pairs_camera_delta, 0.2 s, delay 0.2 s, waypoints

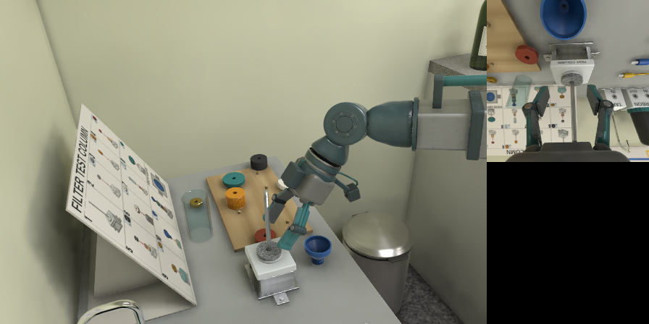R 62 123 751, -48 82 32, 27 48 -83, 66. Camera 600, -8 -86 -51

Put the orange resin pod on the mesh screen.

position x=-13 y=-69 z=+75 rotation rx=+0.0 ry=+0.0 rz=-0.1
